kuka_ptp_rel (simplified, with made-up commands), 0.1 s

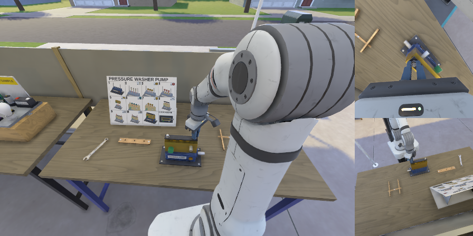R joints 5 5 128 0 48 138, 427 -30 185, 0 0 -100, -61 79 0, 12. Torso joints 465. Base. Camera 6 135 703, 73 -13 -67, -18 -98 0

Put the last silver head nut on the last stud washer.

PTP_REL {A1 0.02, A2 -0.01, A3 0.02, A4 0.05, A5 -0.04, A6 8.42}
GRIP(21.7)
